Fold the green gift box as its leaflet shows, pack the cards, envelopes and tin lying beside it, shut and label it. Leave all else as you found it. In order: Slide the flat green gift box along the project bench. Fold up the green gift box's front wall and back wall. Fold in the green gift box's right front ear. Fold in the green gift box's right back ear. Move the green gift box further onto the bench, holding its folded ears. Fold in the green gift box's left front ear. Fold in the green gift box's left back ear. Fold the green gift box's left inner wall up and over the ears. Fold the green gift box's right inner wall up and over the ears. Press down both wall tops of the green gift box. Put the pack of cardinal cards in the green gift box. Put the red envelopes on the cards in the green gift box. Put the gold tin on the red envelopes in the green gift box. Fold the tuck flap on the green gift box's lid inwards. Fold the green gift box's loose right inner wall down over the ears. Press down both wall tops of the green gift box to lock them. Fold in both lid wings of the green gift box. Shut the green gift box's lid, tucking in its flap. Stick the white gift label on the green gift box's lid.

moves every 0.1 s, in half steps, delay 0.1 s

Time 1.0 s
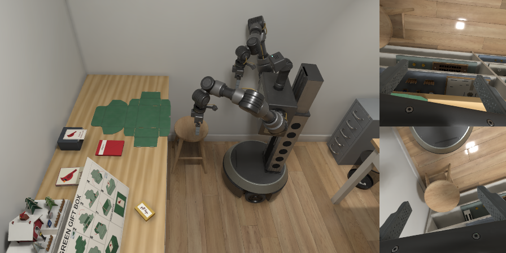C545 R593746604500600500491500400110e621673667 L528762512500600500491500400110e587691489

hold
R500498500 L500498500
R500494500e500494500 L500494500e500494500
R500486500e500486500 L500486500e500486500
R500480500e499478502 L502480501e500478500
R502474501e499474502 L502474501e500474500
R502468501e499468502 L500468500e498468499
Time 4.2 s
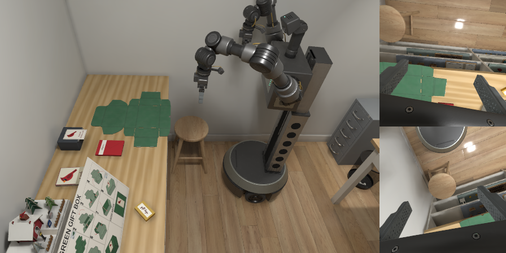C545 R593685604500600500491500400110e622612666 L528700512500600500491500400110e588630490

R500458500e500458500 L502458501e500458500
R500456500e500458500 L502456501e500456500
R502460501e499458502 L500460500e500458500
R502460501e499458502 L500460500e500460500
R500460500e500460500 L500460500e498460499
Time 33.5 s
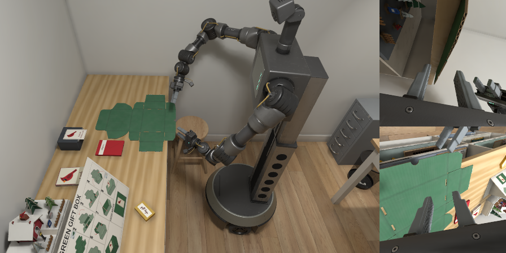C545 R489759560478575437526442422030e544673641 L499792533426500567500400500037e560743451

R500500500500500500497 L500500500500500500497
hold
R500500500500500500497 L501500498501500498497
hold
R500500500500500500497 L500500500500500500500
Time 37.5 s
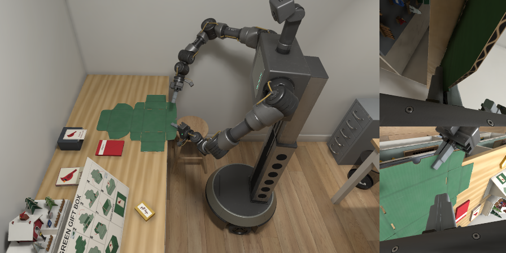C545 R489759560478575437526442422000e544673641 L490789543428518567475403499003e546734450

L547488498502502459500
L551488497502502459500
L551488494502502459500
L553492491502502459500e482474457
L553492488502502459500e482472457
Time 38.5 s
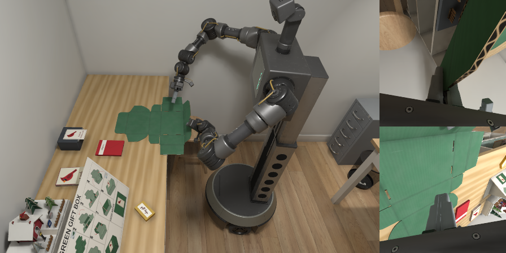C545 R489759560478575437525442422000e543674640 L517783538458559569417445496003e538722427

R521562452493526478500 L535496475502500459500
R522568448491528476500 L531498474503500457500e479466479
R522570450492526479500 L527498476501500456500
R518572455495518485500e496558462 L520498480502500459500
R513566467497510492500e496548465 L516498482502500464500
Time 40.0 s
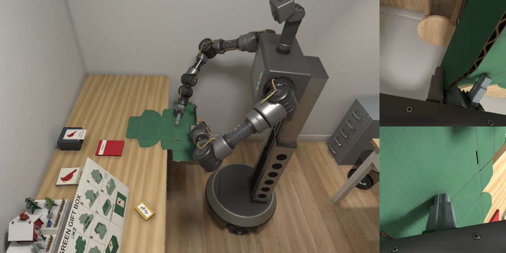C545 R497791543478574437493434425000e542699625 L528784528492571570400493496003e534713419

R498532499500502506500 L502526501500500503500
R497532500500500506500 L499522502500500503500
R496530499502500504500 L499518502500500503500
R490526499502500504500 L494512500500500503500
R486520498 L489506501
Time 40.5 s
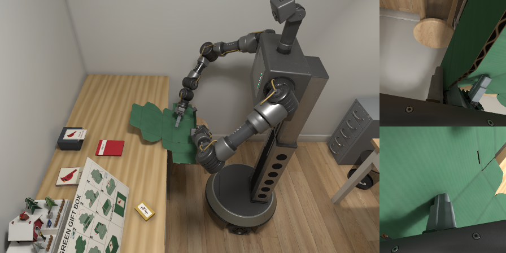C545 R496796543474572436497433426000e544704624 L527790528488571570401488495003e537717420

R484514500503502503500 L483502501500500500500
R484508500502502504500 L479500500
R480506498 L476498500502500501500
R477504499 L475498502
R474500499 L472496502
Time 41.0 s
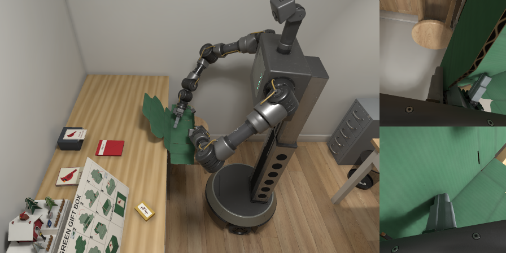C545 R492797543472572436498433426000e544705622 L524791528489571569401488496003e535716421

R477500499 L470496500
R484502500 L470496500
R492500501 L472498499502498504500
L472496499
R498498499e494492498 L476496500
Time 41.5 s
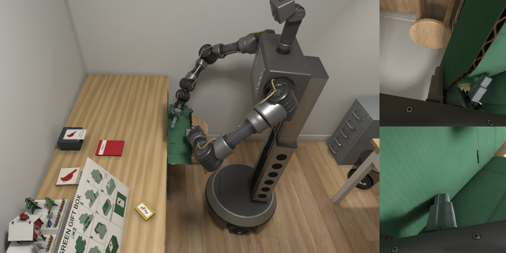C545 R489797543472572437498434425000e543705620 L521791528490571570401490496003e534716422

R498496499 L476496500
R497494500
R497496500 L479496500
R499496502 L482496500
hold
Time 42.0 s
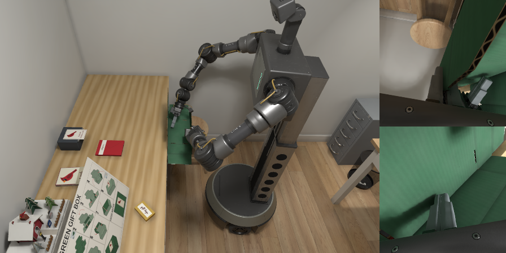C545 R489795543472572437498434425000e542703620 L521791528490571570401490496003e534715422

hold
R498502499 L482498500
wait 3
R497502500
hold
R497502500
hold
hold
R512478537498500496500
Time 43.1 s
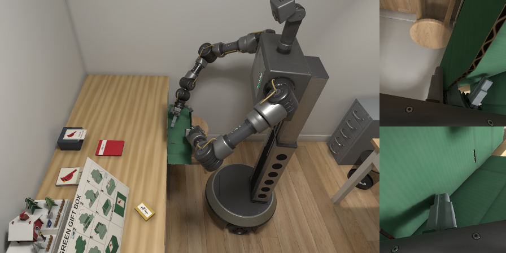C545 R489795543472572437498434425000e542703620 L521791528490571570401490496003e534716422

R527458575497500492500
R537458597498500490500
R544472598498500490500e536458580
R547480598498500490500e543462575
R550484595497500492500e548468569 L482496500
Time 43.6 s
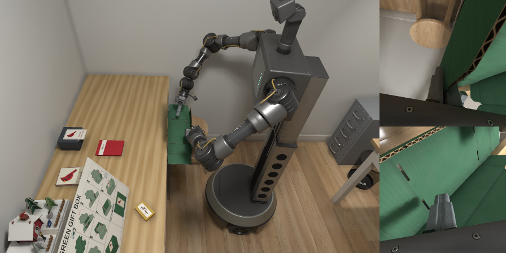C545 R498787564477573436493433426000e548694638 L521791528490571570401490496003e534716422

R555490591498500493500
R564498585498500496500
R569510566
R574522543
R566530492e526514512
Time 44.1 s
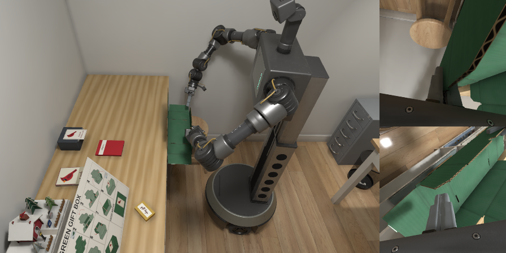C545 R518787586479573435490432427000e567689657 L521791528490571570401490496003e534716422

R549530450500498497500
R496514454500494497500
R446500477501488498500
R426492475502482501500
R432492459502478501500
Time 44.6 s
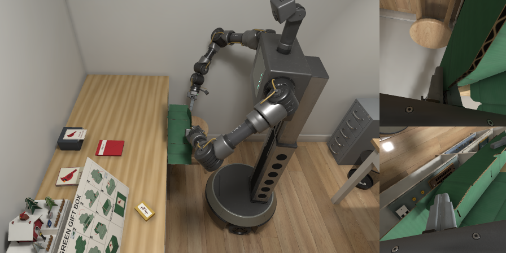C545 R515790577485573433496432427000e559691650 L521791528490571570401490496003e534715422

R451494441503476500500
R473496428503476500500e438496437
R499500425503478500500e451496446
R522504429503478500500
R538506445501482498500
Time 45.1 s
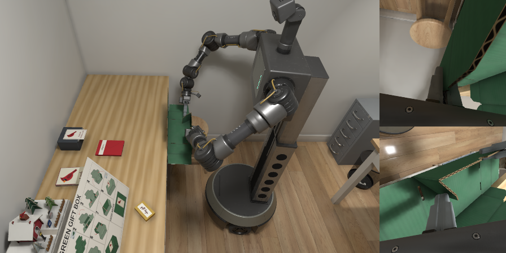C545 R511789559500575434512434426000e545691635 L521791528490571570401490496003e534716422

R542506462500486500500
R527504481500492500500
R506500500500500500500
R473492527498514499500
R440482559497528497500
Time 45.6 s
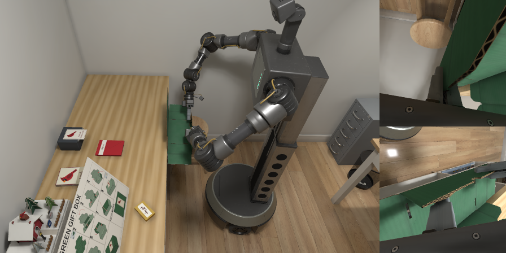C545 R514789556501575434513434426000e545692635 L521791528490571570401490496003e535716422

R422478583496534499500e521482537
R425480588496534499500
R432488595497532500500
R438494595497528500500
R434498581498522499500
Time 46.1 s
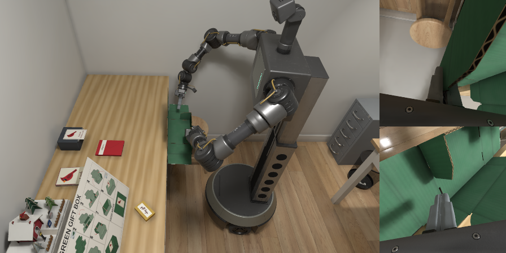C545 R495784580482573434491432427000e552689644 L521791528490571570401490496003e534716422

R423500560500516500500
R411500531
R408504507500504500500
R435510464500504500500
R479518431500508500500e481516464
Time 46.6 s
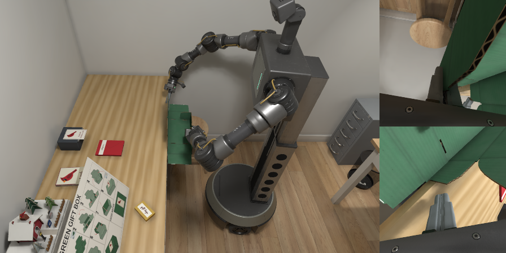C545 R475785586476572435485431429000e544693633 L521791528490571570401490496003e534716422

R529514443500508500500
R563506473500508500500
R574500477499510502500
R567500460499510502500
R549500442498510499500e517506515
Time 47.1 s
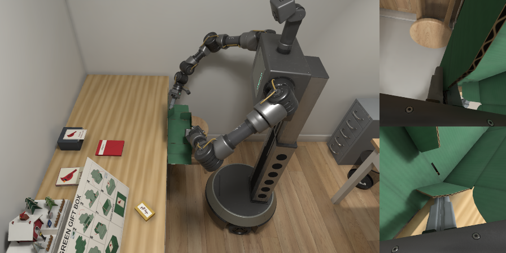C545 R487786575471572437480431430000e550694639 L521791528490571570401490496003e534716422

R529500427498506499500e495508490
R505502422498504499500
R485502423
R465502437
R453500453500500500500
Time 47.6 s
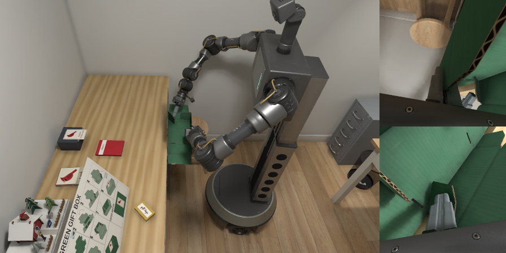C545 R489786555468572438476431432000e547698633 L521791528490571570401490496003e534716422

R466500478
R489500498
R522500530e518490531
R555498562e543484567
R569494582502500501500e556478581
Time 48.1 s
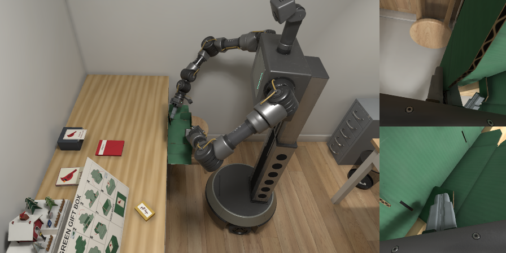C545 R491786558468572438476431432000e549696636 L521791528490571570401490496003e534716422

R565488581507498504520
R546482551526496515500
R528478519548492527539
R520472504560490532500e477464496
R519472503561490530537e466474478
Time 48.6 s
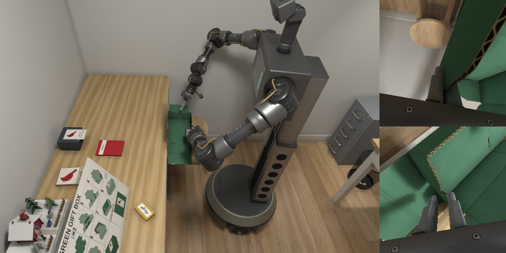C545 R504780570457581460490452413031e554688647 L521791528490571570401490496003e534716422

R520484496557492529500e459494462
R518498486550492528524e455512445
R514506478547492525500
R511506478542494521500
R506504484528496514500
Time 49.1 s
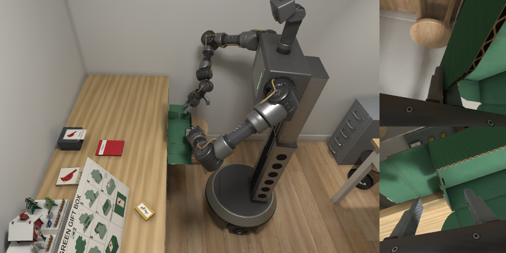C545 R509779567439579494504496400070e543692633 L521791528490571570401490496003e534716422

hold
hold
hold
R479528500
R459552498e489506477
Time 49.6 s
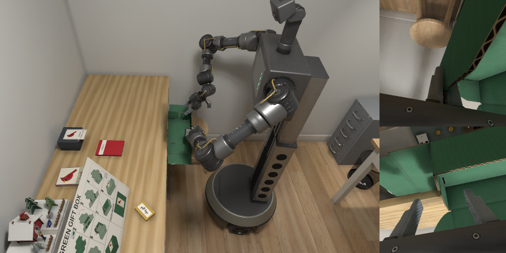C545 R507781566437577498505501400070e542694629 L521791528490571570401490496003e534716422

R452560497498500499500e487510470
R454556497500500497489e490514469
R464546498e493514475
R476532500e496510483
R487516499
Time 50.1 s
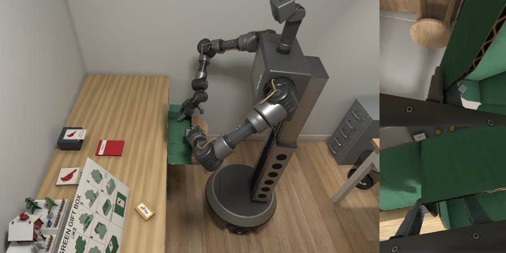C545 R497794565438578498505501400059e539697622 L521791528490571570401490496003e534716422

hold
hold
R499500502498500499481
hold
R497502500500500500500
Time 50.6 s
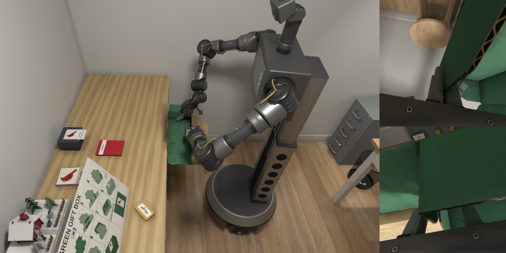C545 R497794565438578497505500400040e539697622 L521791528490571570401490496003e534715422

hold
hold
R499500502500500500480
hold
hold
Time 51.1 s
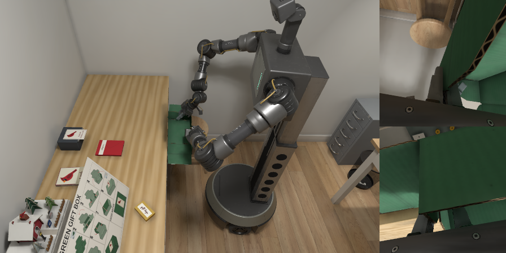C545 R497794565438578497505500400020e539697622 L521791528490571570401490496003e534715422

R498502499
R498502499500500500480
hold
hold
hold
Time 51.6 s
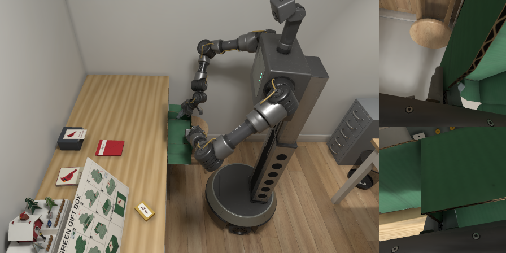C545 R497794566437578497505500400003e539697622 L521791528490571570401490496003e535716422

hold
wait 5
R501494498501500493500 L493484502500498500500
R506484500501500487500 L503470503500498494500
R507464501501500490500 L507452504501498496500e484474491
R507450501501502493500 L503442503
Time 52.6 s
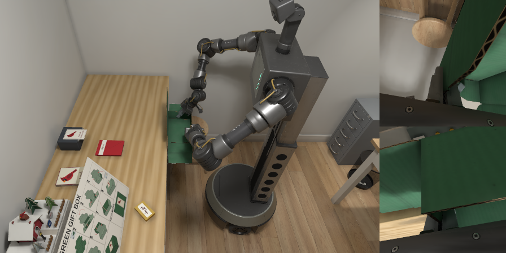C545 R497790566441581496506500400003e540695624 L521786528493572569400495495003e532712421

R493446499 L487440502
R474454499e486472495 L470450500
R454472497e480474483 L450468499
R440490495e481484476 L436484500
R436502497e483492471 L432496499
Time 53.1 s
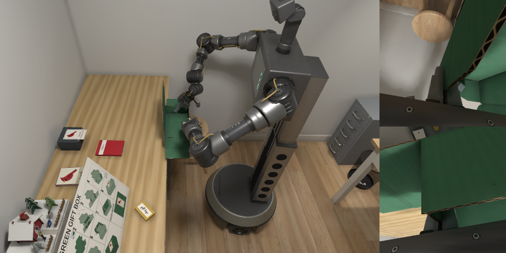C545 R490780565442581497505500400003e538689625 L514776527493571570400495496003e528706420

R436504497 L433500500
R438506498 L433502500
R439508497 L436504500
R449514498 L446508498
R460518497 L457514500
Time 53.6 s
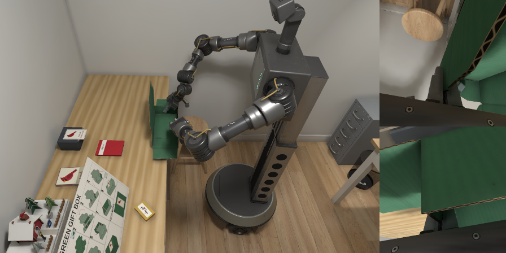C545 R472782565442582497505499400003e534689617 L496777527494572570400496496003e524702426

R477522499e491508471 L475516502
R494520500 L490514502
L499506502
hold
R501502498 L499498502
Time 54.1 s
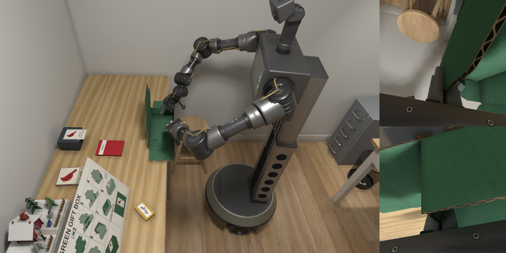C545 R469785564442581496505499400003e533691614 L493781527493572569400495495003e524704428

hold
L499500502502500504519
R503502500
hold
hold
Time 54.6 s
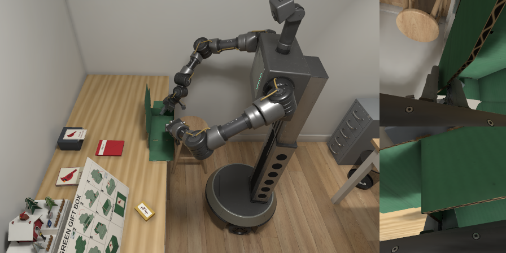C545 R469786564443582497504500400003e533691613 L493781527493571570400494495022e524704428

hold
hold
L501496496
L503472473
L504448450501498498500e502460438
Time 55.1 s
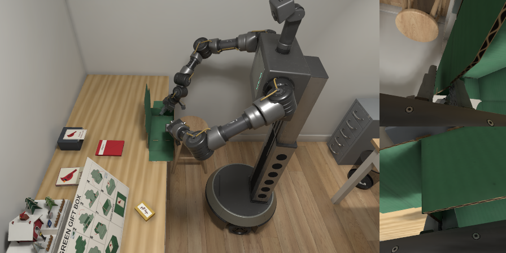C545 R469786564443582497504500400003e533691613 L493778525492571570400493495022e525703425

L499442446504490493500
L495450461509480484496
L478462486517464472500
R500500500500500500500 L465474506523448462493
L460478515524442457500
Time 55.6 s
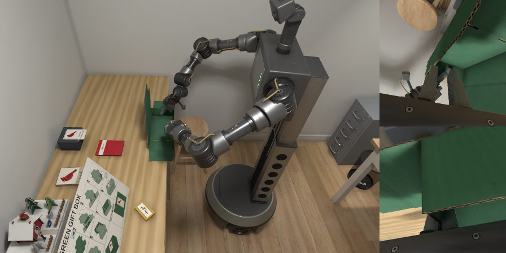C545 R469786564443582498504500400003e533691613 L490767517487566574404510475015e527698414

L458480514526440456497
L460480512526440456500
L460480512526440456500e513526506
L458480511526440456500
L458480511526440456496
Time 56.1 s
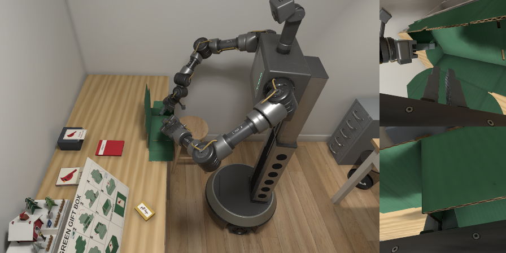C545 R469786564443582498504500400003e533691613 L477761521468556576449558436012e532708415

L458482511526438456500
L460482510526440456500
L460482510526440456500
L458482508524440457495e496514531
L458484508523444462500e492508536
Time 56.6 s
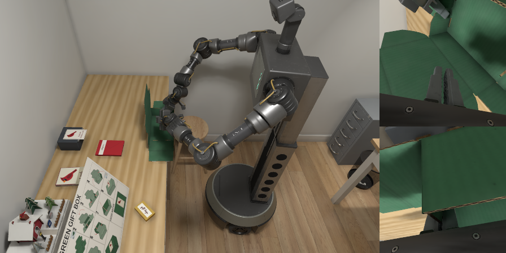C545 R469786564443582498504500400003e533691613 L466756523450556566516581443000e533714423

L455486506519454466500
L449496500510472480500
L440502498
L442508497
L446510498502500501500
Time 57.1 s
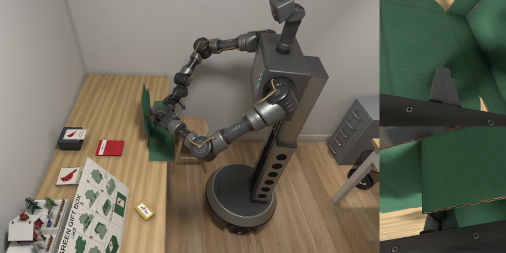C545 R469786564443582498504500400003e533691612 L452756524446559560540581456000e529713432

L453514496
L463516497
L479512497
L500506494
L543504482e517512456
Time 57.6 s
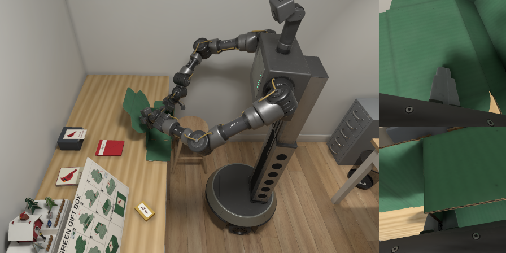C545 R469786564444583499503501400003e532691612 L445758523446558560540581457000e527712437

L583506466
L604508458
L608506459500504500500
L606514458498518499500e546508418
L603522455497534497500e537490418
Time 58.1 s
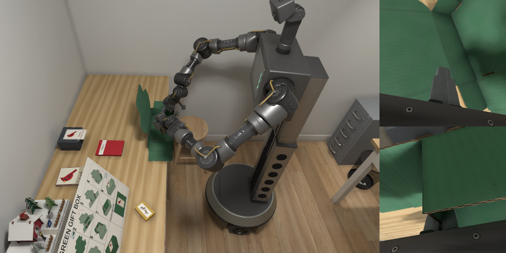C545 R469786564443582498504500400003e533691613 L470760513448559562538581455000e539718416

L605526451497544497500e535480421
L604530448497546497500
L599538448497542497500
L591552455498534499500
L569572473498520499500
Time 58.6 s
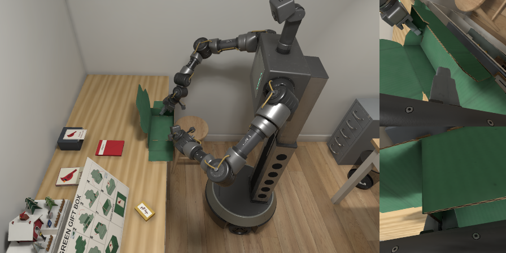C545 R469786564443582498504500400003e533691613 L495770500474561575520579442000e549714398

L538578491
L489552498500506500500
L445518502500512500500
L429500517500518500500e432478552
L434498535498520499500
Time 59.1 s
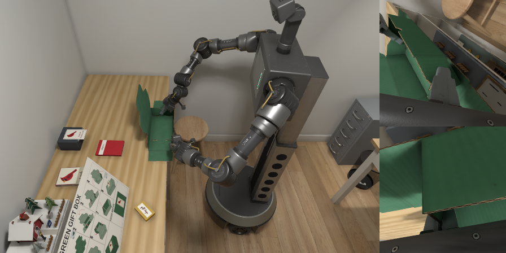C545 R469786564443582498504501400003e533691613 L492781499481561577515579440000e548717403

L453498557498524499500
L470498567500524500500
L484496545500514500500
hold
hold
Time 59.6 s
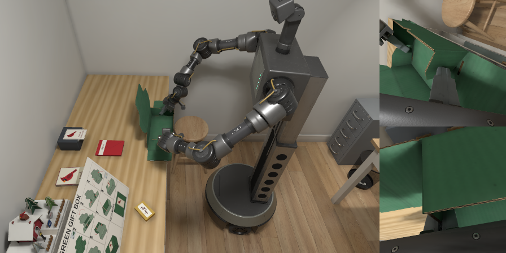C545 R469786565443582498504500400003e533691613 L482780511495562579505579439000e532713421

hold
hold
L500502503
R502498501
hold
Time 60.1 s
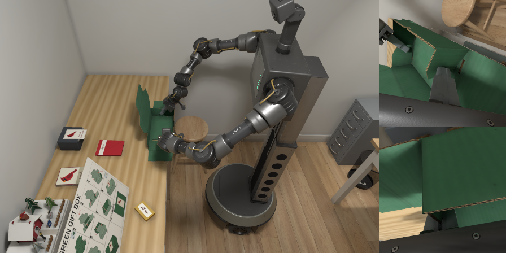C545 R469786564443582498504500400003e533691613 L482780511495562579505579439000e532713421

hold
hold
hold
L512500532500510500500
L525500559500518500500
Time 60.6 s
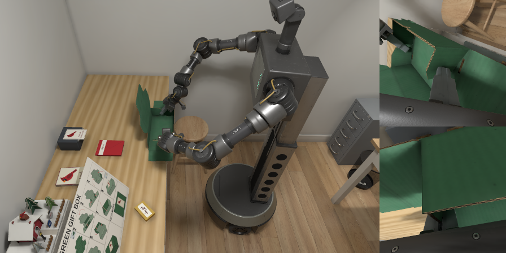C545 R469786564443582498504500400003e533691613 L483781513497561579503579439000e531713423

L537500561500518500500
L538500542499514502500
L525500520500508500500
R501498498 L506498500500500500500
L471492464500486500500
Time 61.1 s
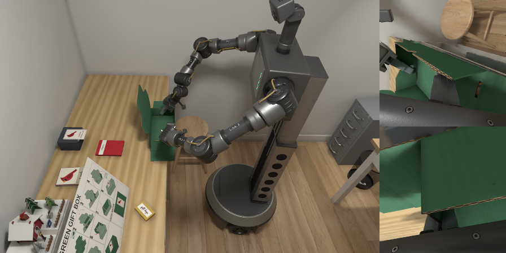C545 R470786564443582497505500400003e533691613 L490781523505562579497579438000e530713429

L440484432500472500500e512490447
L431482412500464500500e517488435
L436484403500464500500
L446490401502470501500
L448498401502472501500
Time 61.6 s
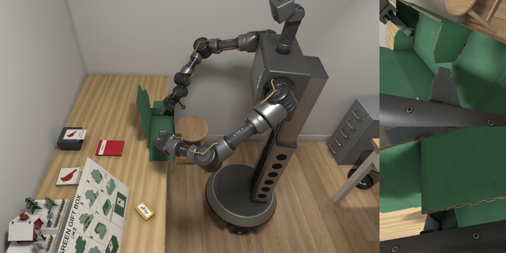C545 R469786564443582498504500400003e533691613 L474777499482562577515579440000e535711413

L442502417500478500500
L431504436500486500500
L417506461500494500500
L414508486500496500500
L443512532500494500500
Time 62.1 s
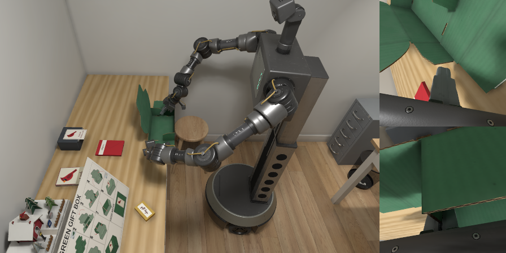C545 R469786564443582498504500400003e533691613 L454778484473561574522579443000e529707420

L482516569497492500500
L529510560497492500500e522528490
L563500534500492500500
L573496527500490500500
L565496544502490501500
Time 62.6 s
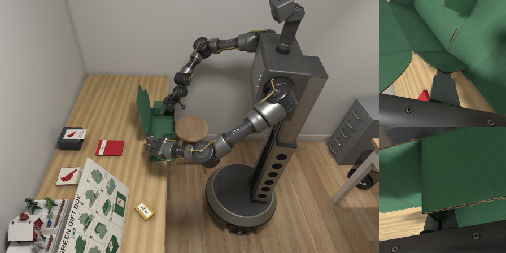C545 R470786564443582497505500400003e533691613 L462780497467562571527578444000e535714418

L544498562502492501500
L523500576500494500500
L500500582500496500500
L482500578500496500500e474502565
L461500556500498500500
